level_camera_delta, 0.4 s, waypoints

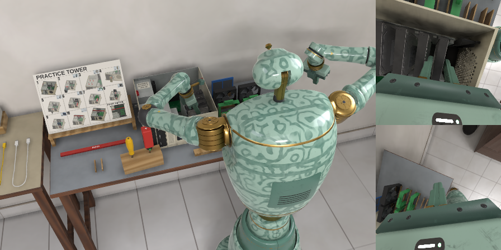R 517 1159 1416, 22 94 25, 75 1 -67, 0. L -31 1318 1431, 33 94 8, 23 0 -97, 28. Base. Camera 2238, -4 70 71, 100 6 0

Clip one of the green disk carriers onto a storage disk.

R500500500 L518442502500500501505 B500500500
